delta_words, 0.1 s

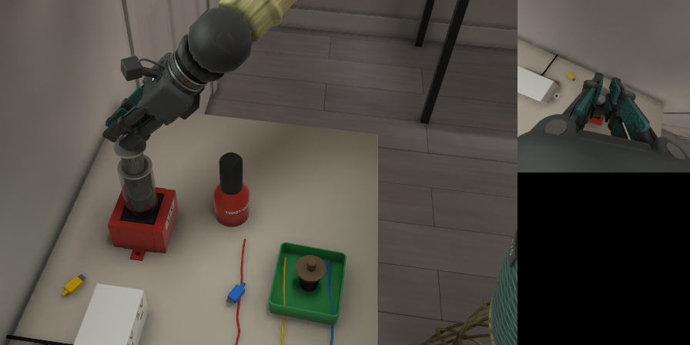R -198 622 647, -68 74 -1, -1 0 100, 14. Camera 1663, 2 74 67, 100 -2 0

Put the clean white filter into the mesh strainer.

R down 26 close 14
